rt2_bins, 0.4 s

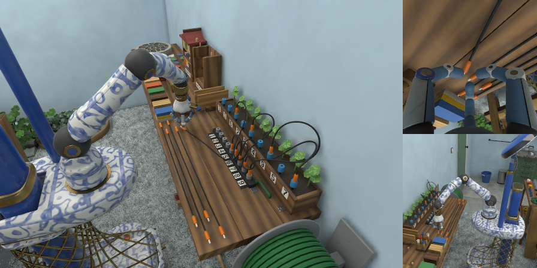R 495 270 47, -1 5 -100, -95 -30 -1, 24, tips 0 -20 133, 17 10 133, -17 10 133. Base. Camera 279 -726 750, 24 76 -61, 95 -32 -3

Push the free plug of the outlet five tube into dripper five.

0 127 130 110 119 154 149 212 128 128 128 128 128 128 128 128 128 128 128 128
